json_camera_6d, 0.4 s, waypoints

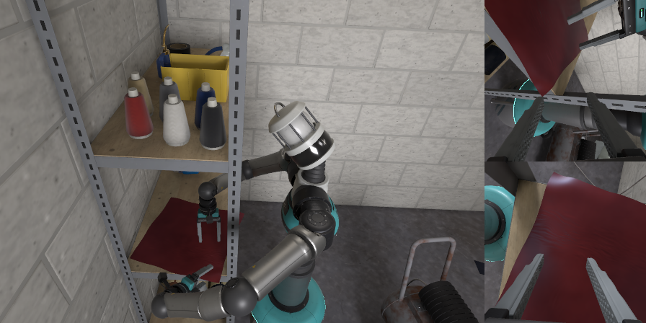R -135 320 1258, -1 91 41, -100 3 -7, 64. L -130 411 1088, 44 -3 90, 37 -90 -21, 64. Camera 1079, 4 -80 -61
{"right": {"position": [-0.135, 0.320, 1.258], "rotation": [0.076, 0.411, -0.909, -0.997, 0.026, -0.072], "gripper": 0.064}, "left": {"position": [-0.130, 0.411, 1.088], "rotation": [-0.818, -0.428, 0.384, 0.374, -0.903, -0.212], "gripper": 0.064}}

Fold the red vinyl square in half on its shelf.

{"right": {"position": [-0.142, 0.274, 1.259], "rotation": [-0.121, -0.085, -0.989, -0.992, 0.042, 0.118], "gripper": 0.064}, "left": {"position": [-0.125, 0.426, 1.106], "rotation": [-0.839, -0.390, 0.380, 0.331, -0.920, -0.213], "gripper": 0.064}}
